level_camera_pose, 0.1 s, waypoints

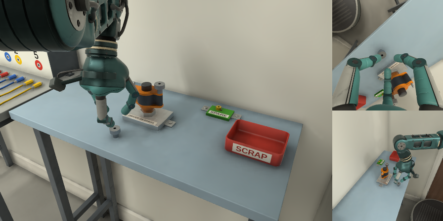R -126 331 535, 1 96 27, 13 -27 95, 36, tips 0 -26 152, 23 13 152, -23 13 152. Base. Camera 393, -1 52 85, 100 1 0
R469583384501596527513473595036t500500500i500500500m500500500 B500500500

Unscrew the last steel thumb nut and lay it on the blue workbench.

R469582383500597525555479581036i499500499 B499500500
